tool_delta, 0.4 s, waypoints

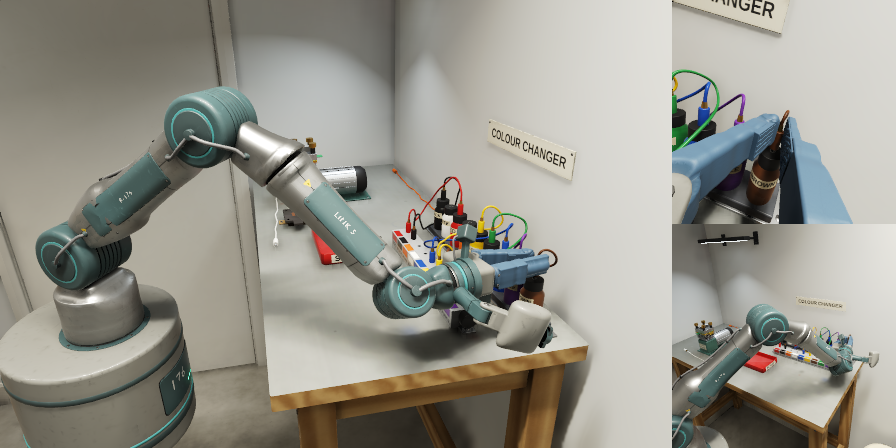R 316 382 703, 94 2 35, 35 -1 -94, 8. Base. Camera 506, -2 39 92, 100 4 0

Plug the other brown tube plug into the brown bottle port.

R489500500500499500492 B500500500
